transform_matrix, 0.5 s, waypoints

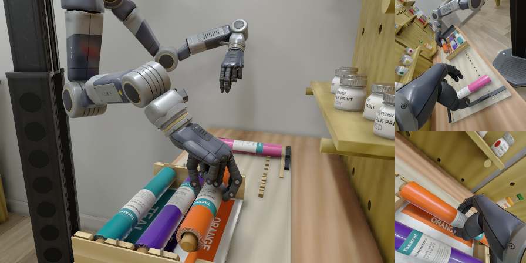R 345 -475 118, 6 -4 -100, 90 -42 7, 38, tips 13 20 124, 23 72 125, 6 73 125, -10 43 56, -22 42 51. L 498 85 229, -2 -3 -100, 41 91 -3, 54, tips 15 -12 124, 24 -81 125, 6 -81 125, -10 -41 66, -21 -39 59. Base. Camera 241 -980 395, 13 95 -29, 99 -13 2
right matrix: 0.426 0.903 0.061 0.345 0.905 -0.424 -0.037 -0.475 -0.008 0.071 -0.997 0.118; gripper: 0.038; thumb: 0.013 0.020 0.124; index: 0.023 0.072 0.125; middle: 0.006 0.073 0.125; ring: -0.010 0.043 0.056; little: -0.022 0.042 0.051
left matrix: -0.910 0.414 -0.017 0.498 0.414 0.910 -0.031 0.085 0.002 -0.035 -0.999 0.229; gripper: 0.054; thumb: 0.015 -0.012 0.124; index: 0.024 -0.081 0.125; middle: 0.006 -0.081 0.125; ring: -0.010 -0.041 0.066; little: -0.021 -0.039 0.059
base: 0.000 0.000 0.000

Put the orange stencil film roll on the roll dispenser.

right matrix: 0.440 0.896 0.054 0.345 0.898 -0.438 -0.047 -0.473 -0.018 0.070 -0.997 0.079; gripper: 0.023; thumb: 0.015 0.040 0.119; index: 0.022 0.063 0.123; middle: 0.006 0.063 0.123; ring: -0.011 0.043 0.056
left matrix: -0.910 0.414 -0.016 0.497 0.414 0.910 -0.031 0.085 0.002 -0.035 -0.999 0.229; index: 0.024 -0.082 0.125; little: -0.021 -0.039 0.060
